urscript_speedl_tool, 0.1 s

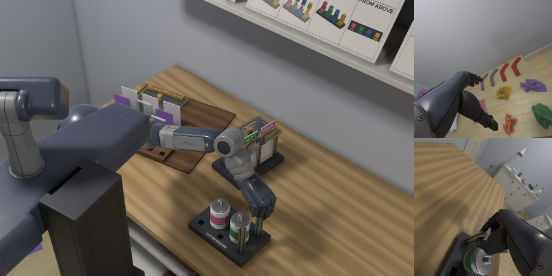R 164 1167 1000, 2 100 -2, 71 -3 -70, 4, tips 15 33 124, 16 58 126, 6 45 63, -10 43 56, -21 40 53. L -764 955 1070, 0 100 0, 85 0 -53, 96, tips 15 12 123, 21 -106 124, 4 -106 125, -13 -107 122, -28 -104 102. Base. Camera 1292, 1 66 75, 100 -1 0

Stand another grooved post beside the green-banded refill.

speedl(in_tool([0.000, 0.000, 0.000, 0.00, 0.00, 0.00]), a=5) # right
rq_move(241) # right
set_thumb([0.000, 0.000, 0.000]) # right
set_index([0.000, 0.022, 0.001]) # right
set_middle([0.000, 0.000, 0.000]) # right
set_ring([0.000, 0.000, 0.000]) # right
set_little([-0.001, 0.008, -0.010]) # right
speedl(in_tool([0.000, 0.000, 0.000, 0.00, 0.00, 0.00]), a=5) # left
rq_move(0) # left
set_thumb([0.000, 0.000, 0.000]) # left
set_index([0.000, 0.000, 0.000]) # left
set_middle([0.000, 0.000, 0.000]) # left
set_ring([0.000, 0.000, 0.000]) # left
set_little([0.000, 0.000, 0.000]) # left
set_base([0.000, 0.000, 0.00])
